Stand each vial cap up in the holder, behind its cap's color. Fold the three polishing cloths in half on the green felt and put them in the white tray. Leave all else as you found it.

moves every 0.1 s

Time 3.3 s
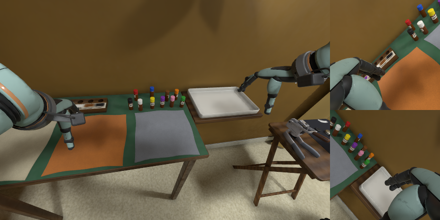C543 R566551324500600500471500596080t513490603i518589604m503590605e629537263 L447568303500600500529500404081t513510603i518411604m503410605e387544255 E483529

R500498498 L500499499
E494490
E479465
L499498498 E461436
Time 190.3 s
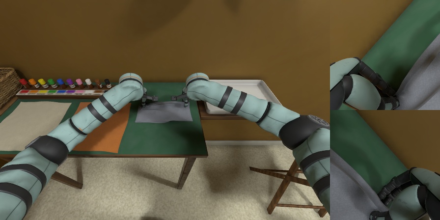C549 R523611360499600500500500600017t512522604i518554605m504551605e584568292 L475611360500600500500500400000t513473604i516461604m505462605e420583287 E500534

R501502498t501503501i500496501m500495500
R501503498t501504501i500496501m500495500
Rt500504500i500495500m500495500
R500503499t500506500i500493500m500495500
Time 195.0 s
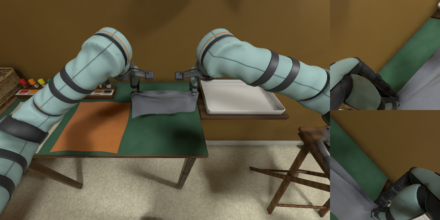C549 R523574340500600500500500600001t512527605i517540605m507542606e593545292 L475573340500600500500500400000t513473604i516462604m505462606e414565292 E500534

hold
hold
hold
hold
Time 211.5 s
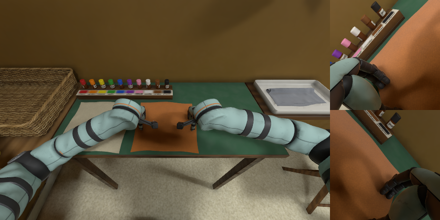C549 R526611332500600501500499600044t512509604i518565605m503568605e598571284 L476611332500600502501502400043t512489604i518434606m503432606e410589279 E500534

Ri500496500m500495500 Li500505500m500506500
Rt500501500i500496500m500495500 Lt500495500i500506500
Ri500496500m500495500 Li500506500m501501500
Ri500496500m500495500 L500500499i500506500
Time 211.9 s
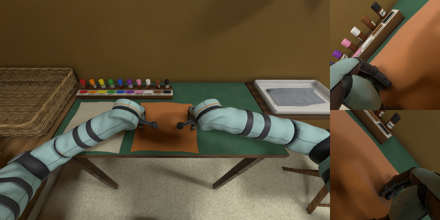C549 R526611332500600501500499600041t512509604i518559605m503566605e598571284 L476611332500600502501502400039t512488605i518441606m503432606e410589279 E500534

Ri500496500m500497500 Lt500495500i500506500
Ri500496500m500499500 L500501499t500495500i500506500
Ri500496500 Lt500494500i500507500
Ri500496500 Li500507500
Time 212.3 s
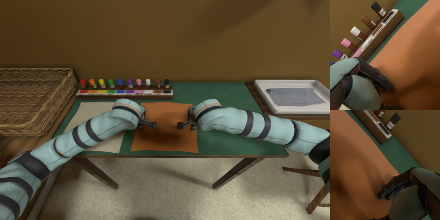C549 R526611332500600502500498600039t512509604i518555605m503566605e598571284 L476611332500600501501501400034t512487605i518448606m504432606e410589279 E500534

Ri500496500m500499500 L500500500t500494499i500507499
Ri500496500 Lt500499499i500508499
Ri500496500 Li500507499
Ri500496500 L500501499t500501500i500505500
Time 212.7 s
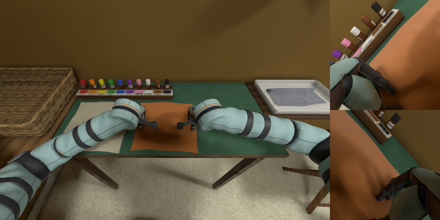C549 R526611332500600501500499600036t512509604i518550605m503566605e598571284 L476611332500600502501502400028t512485604i518456605m504433606e410589278 E500534

Ri500495500 Li500505499
Ri500495500 Li500505499
Ri500494500 Lt500495500i500503499m500502500
Rt501506500i499496499m500498500 Lt501487498i499506498m500505499
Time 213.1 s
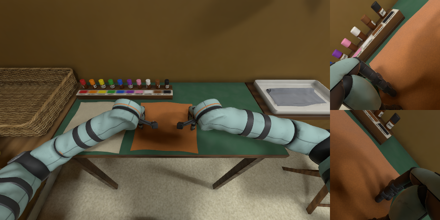C549 R527611332500600502500498600034t512510604i518548607m503565605e598571284 L475611332500600502501502400025t513484604i518461604m504433606e410589278 E500534

Rt501514499i499491496m500495499 Lt502479495i499510495m500508498
Rt501522496i499486493m500492498 Lt502478495i499511495m500509498
Rt501522495i499484493m500492498 Li499508496m500508499
Ri499491497m500494499 L500500499t501488496i500509495m500506499
